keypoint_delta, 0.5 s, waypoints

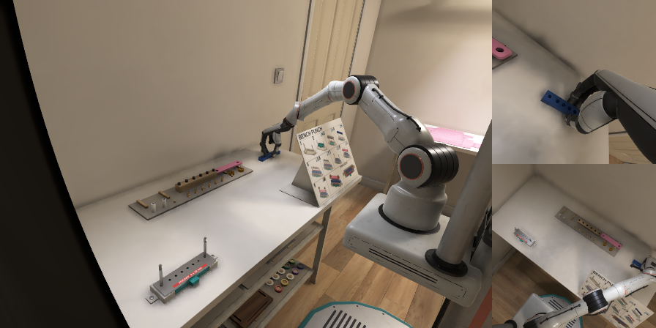R 170 583 1472, 0 100 0, -76 0 65, 22, tips 21 45 176, 34 88 178, 9 89 177, -13 58 84, -30 57 76. Base. Camera 1406, 3 41 91, 100 -7 0

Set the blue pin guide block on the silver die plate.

R495466486488500509511500489t503527491i498487495m499488495r499503495l500501497 B500500500
